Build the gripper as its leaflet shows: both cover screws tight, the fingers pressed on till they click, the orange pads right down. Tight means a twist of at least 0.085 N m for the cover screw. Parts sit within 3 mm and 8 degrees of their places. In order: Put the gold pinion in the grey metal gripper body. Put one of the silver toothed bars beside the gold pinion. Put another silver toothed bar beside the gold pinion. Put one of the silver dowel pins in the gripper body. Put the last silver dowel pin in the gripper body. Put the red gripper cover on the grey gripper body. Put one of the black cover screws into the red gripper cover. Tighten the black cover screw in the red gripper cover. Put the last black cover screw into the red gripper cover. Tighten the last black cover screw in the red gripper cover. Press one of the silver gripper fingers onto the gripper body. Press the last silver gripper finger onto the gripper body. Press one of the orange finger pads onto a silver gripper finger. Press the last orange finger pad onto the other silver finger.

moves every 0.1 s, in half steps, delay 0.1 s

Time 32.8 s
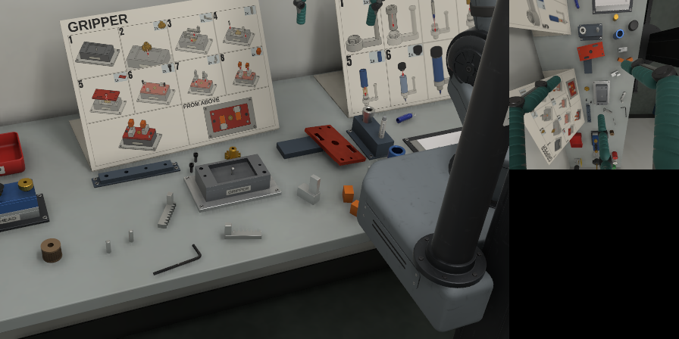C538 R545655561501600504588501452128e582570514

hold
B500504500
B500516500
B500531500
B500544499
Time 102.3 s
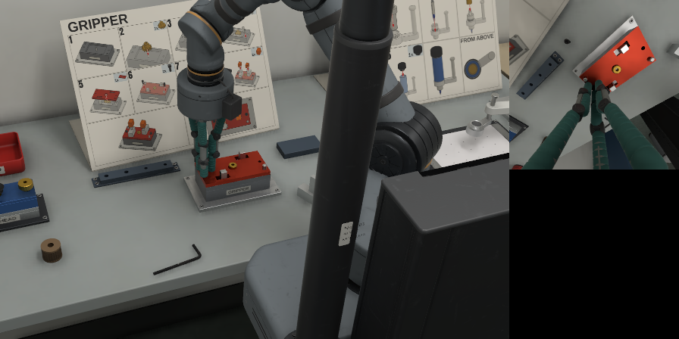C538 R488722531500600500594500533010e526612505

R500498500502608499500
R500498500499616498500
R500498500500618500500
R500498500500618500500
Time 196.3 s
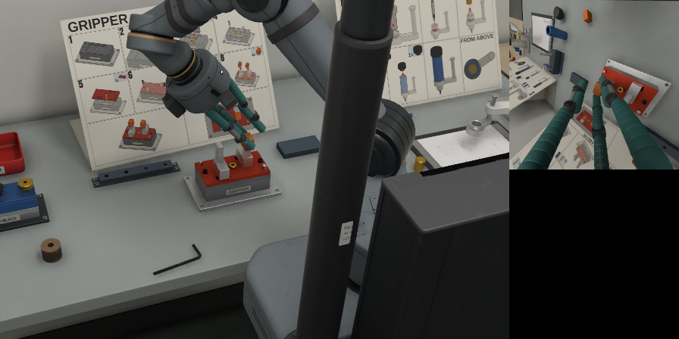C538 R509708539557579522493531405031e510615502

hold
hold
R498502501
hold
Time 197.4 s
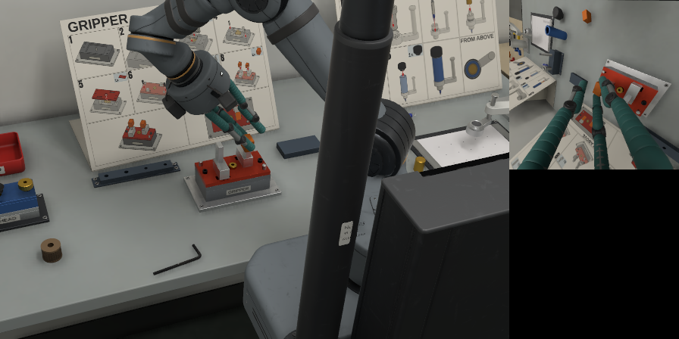C538 R509708538557579522493531405031e510615502

hold
hold
hold
hold
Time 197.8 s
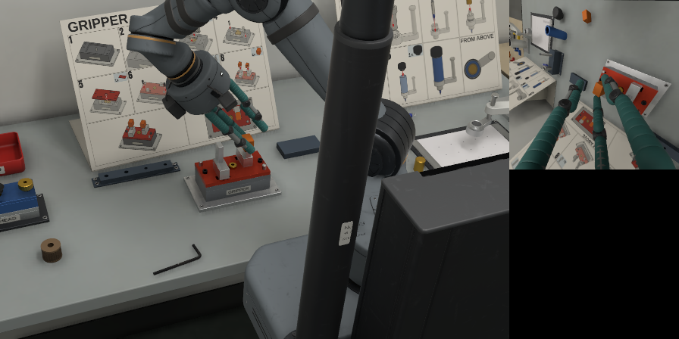C538 R509708538557579522493531405045e510615502

R500488500
R501470502500500500504
R514456497500496500500
R537450489500492500500
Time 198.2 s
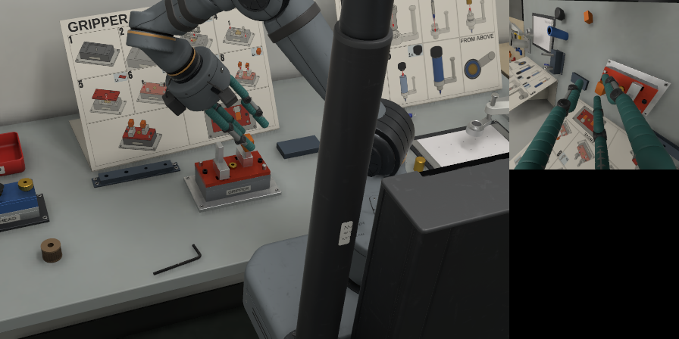C538 R509705539557580522493531405045e511614501

R571466477500484500500
R602494466499476498500
R619516460501472497500
R620526458500470500500
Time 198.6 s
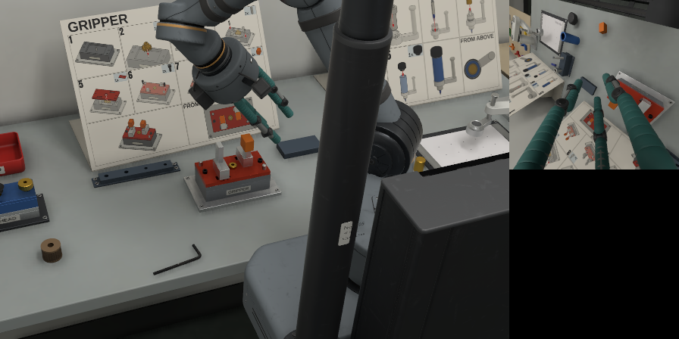C538 R523699534553580529505531405049e527605495

R616534459498472501500
R614542460497474499500
R605554465497476499500e568506467
R592564469497478499500e551526464
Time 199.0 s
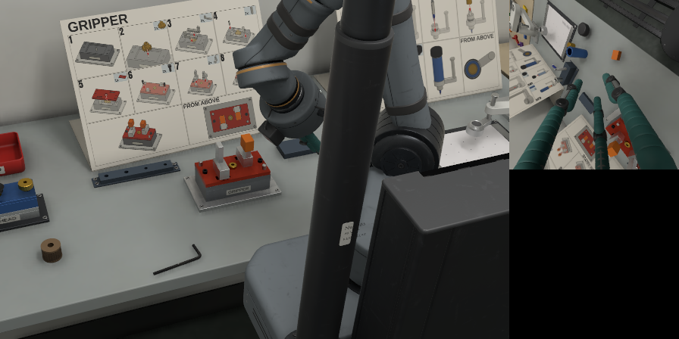C538 R548706525546579541526532409049e546599486

R570564475497486499500e519530475
R537556484498492501500e491528491
R511542495e489526496
R503524496496500500500e497518499
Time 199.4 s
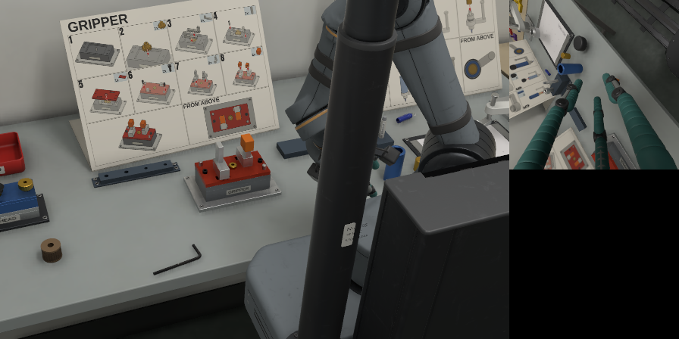C538 R563719520541579547537532413049e550605480

R503510496
hold
hold
hold
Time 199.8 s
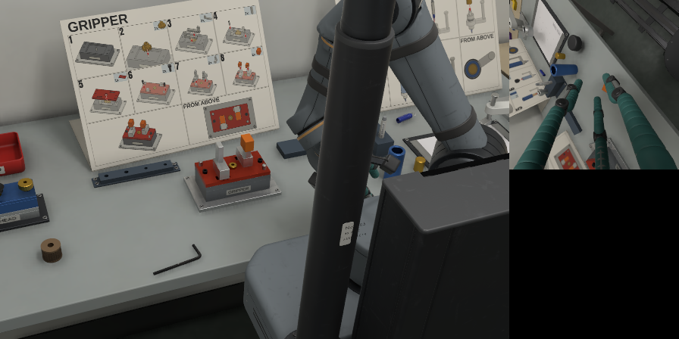C538 R563723520541579545537531412049e550608480

hold
hold
hold
R499518498
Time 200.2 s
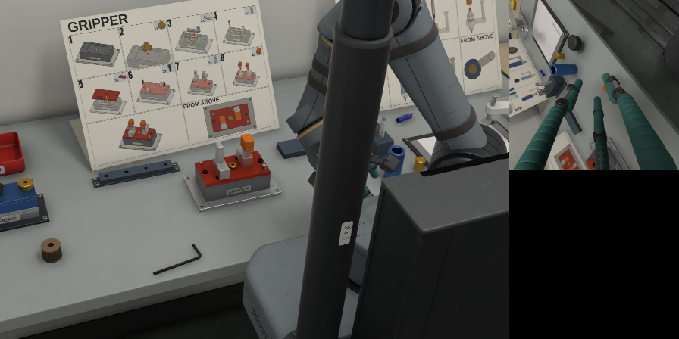C538 R563723520541579545537531412049e550608480

R499538498e479532502
R499542498502500499500e474536501
R501534497500500500480e480528505
R500520500e493514503
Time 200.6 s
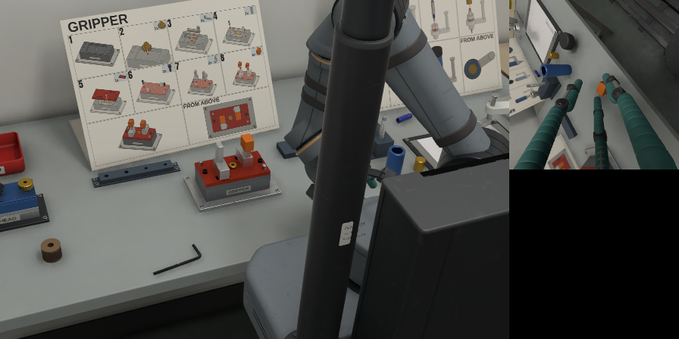C538 R563730519541579545537531412049e545613481

hold
hold
hold
hold
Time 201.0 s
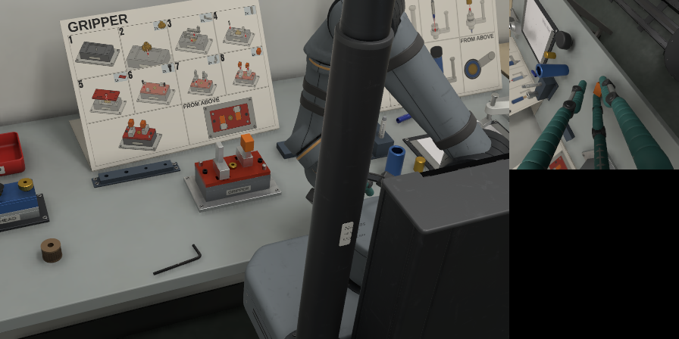C538 R563731519541579545537531412032e544615482

R500496500500500500490
R497474499500500500490
R490450503500502500490
R469428509502506499500
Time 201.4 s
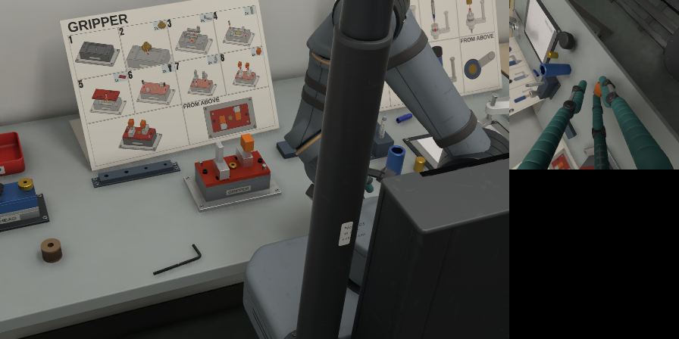C538 R562727519541579545537531412031e546613481

R446416513502512499500
R425420514501516497500
R410432517499518498500
R400444519501520497500
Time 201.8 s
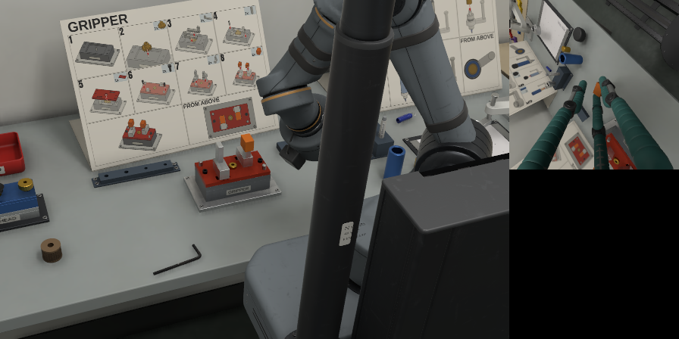C538 R550711522544580541529531409031e551604481

R394454520501520497500
R391462522502520499500
R387470524502522499500
R387476524502522499500
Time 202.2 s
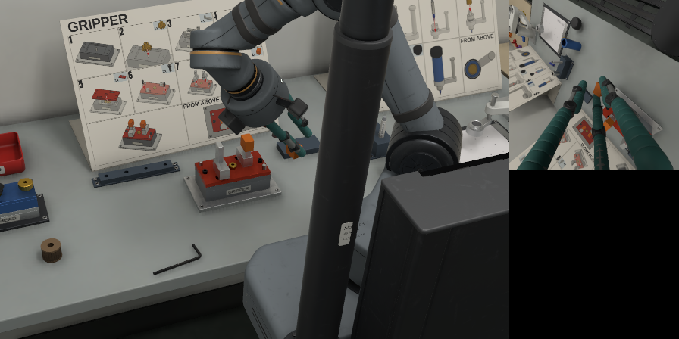C538 R527701527551580533514530406031e538606488

R386484522502522499500e398542534
R392494521502520499500e404548531
R405504519502518499500
R430514516503512501500
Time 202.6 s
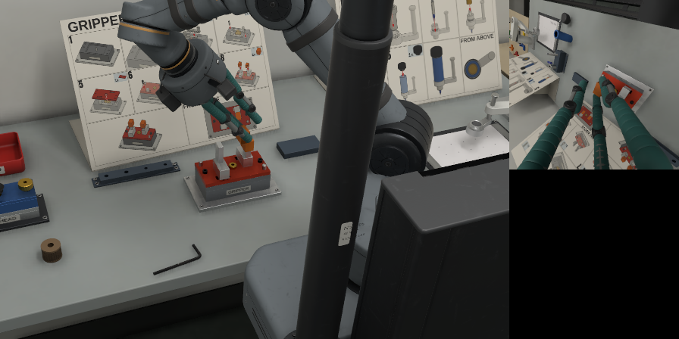C538 R504697531556579524499530405031e516615496

R456520510503506501500
R480520505503502501500
R494516501
hold
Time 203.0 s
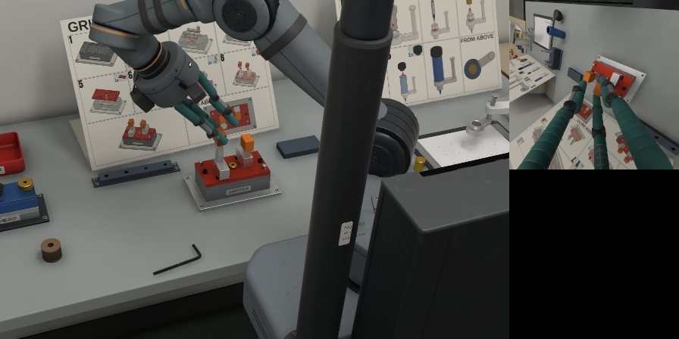C538 R496701533557579522494531405031e505621499

hold
hold
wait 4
R499502503
R501504506
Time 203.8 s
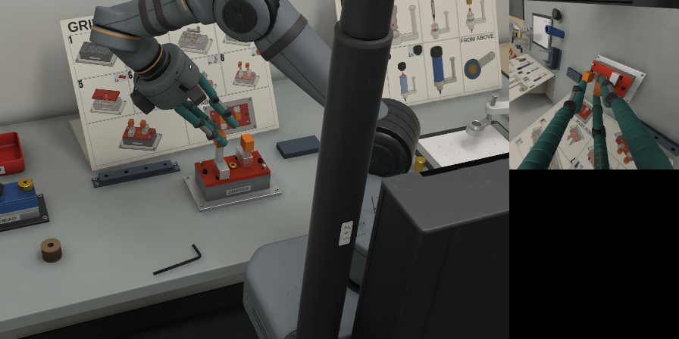C538 R496702533557579522494531405031e505622499

R501504506
R500506504
R500510500
R500510500
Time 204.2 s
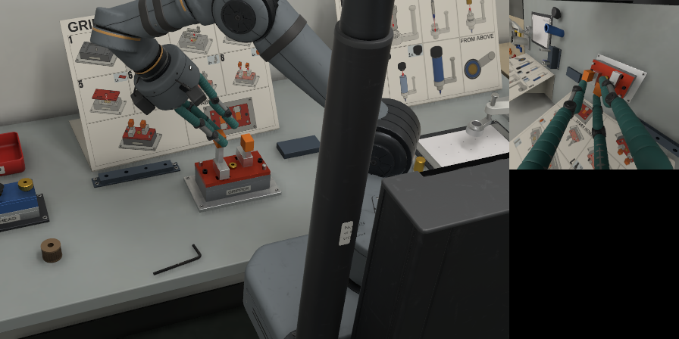C538 R496703534557579522494531405031e505622500

R500510500
R500510500498500501500
R500510500
R500510500
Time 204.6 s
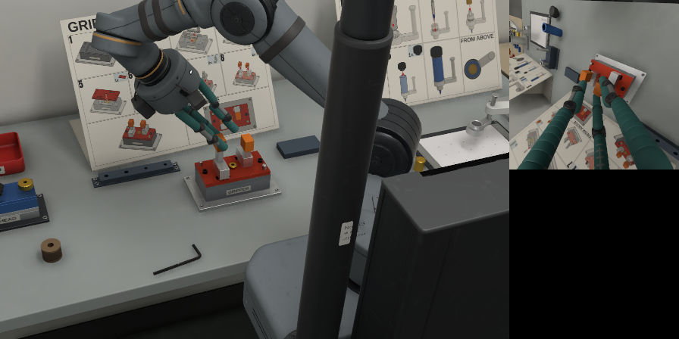C538 R496705534557579522494530405031e504623500

R500510500
R500510500
R500510500
R500508500
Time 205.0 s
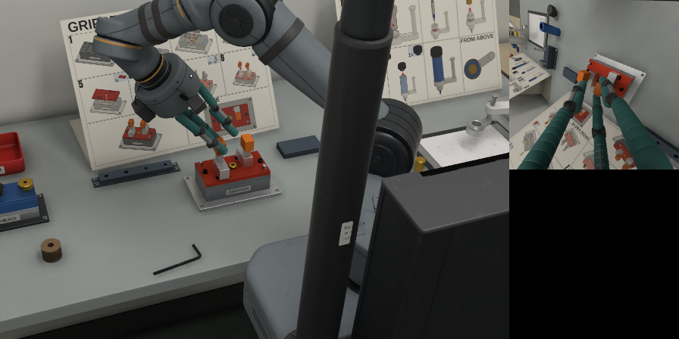C538 R496708534557579522494530405031e504624500

R500506500
hold
hold
R500500500
hold
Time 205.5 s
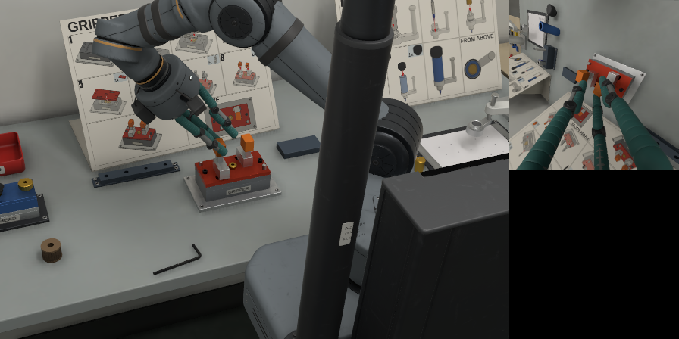C538 R496708534557579522494530405031e504625500

hold
hold
R500502500500500500514
hold
hold
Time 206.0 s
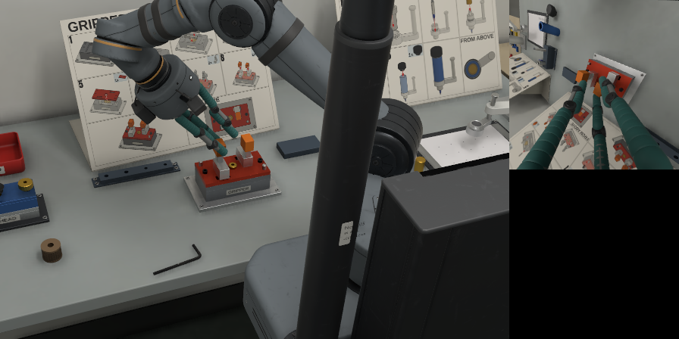C538 R496708534557579522494530405033e504625500

hold
hold
hold
R498490501
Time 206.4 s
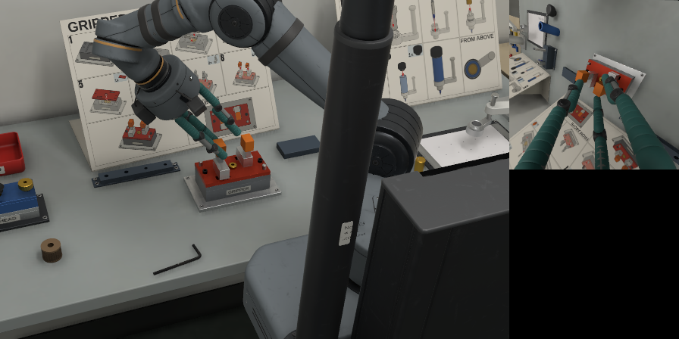C538 R496708534557579522494530405045e504625500

R500470500
R505448493500500500530
R515430477
R525430464
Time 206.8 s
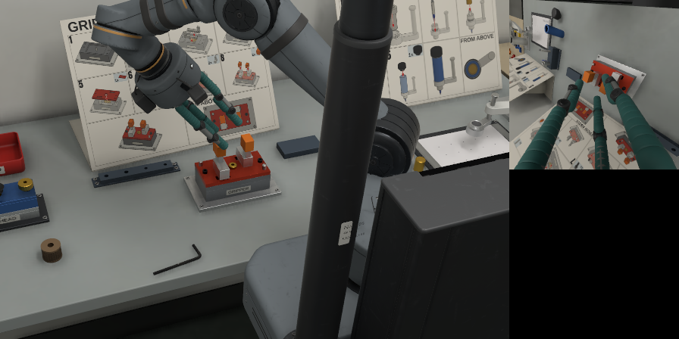C538 R496700533556580522494530405047e505621499

R526450463
R522474472
R513490485
hold
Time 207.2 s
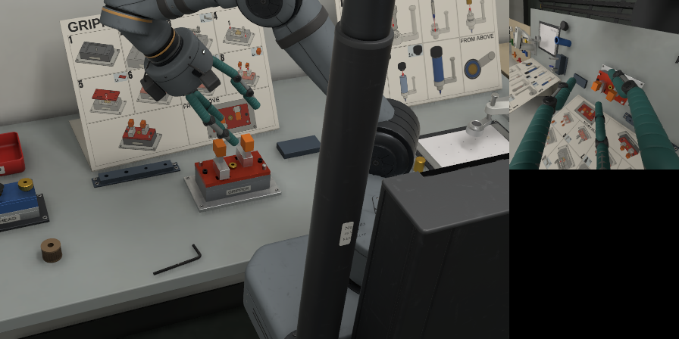C538 R501691526556580522494530405075e513613494

hold
hold
hold
hold
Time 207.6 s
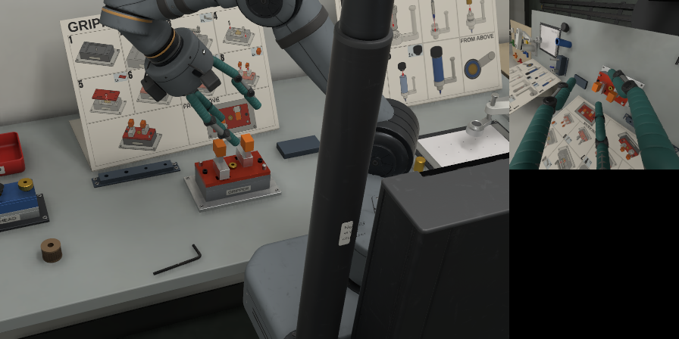C538 R502691526557579522494530405075e513613494

hold
hold
hold
hold
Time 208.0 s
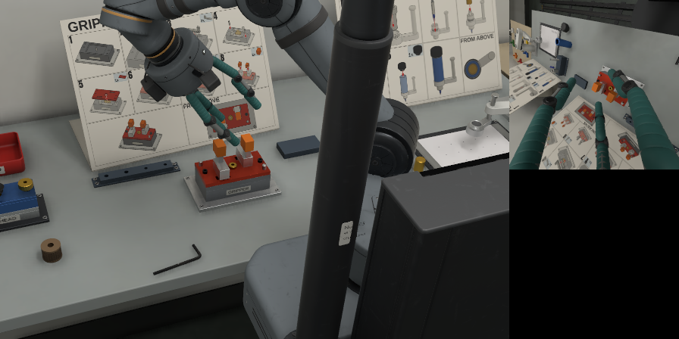C538 R502691526557579522494530405075e513613494

hold
hold
hold
hold
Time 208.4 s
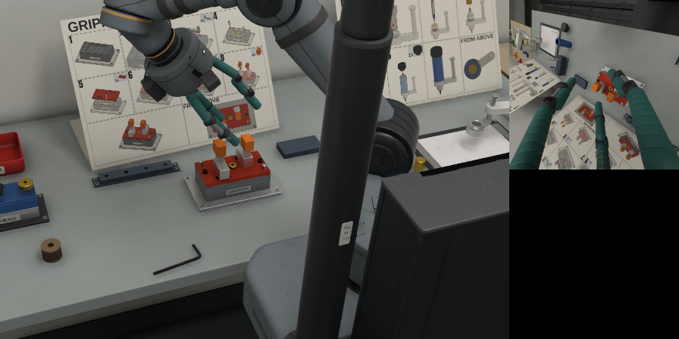C538 R502691526557579522494530405075e513613494

done
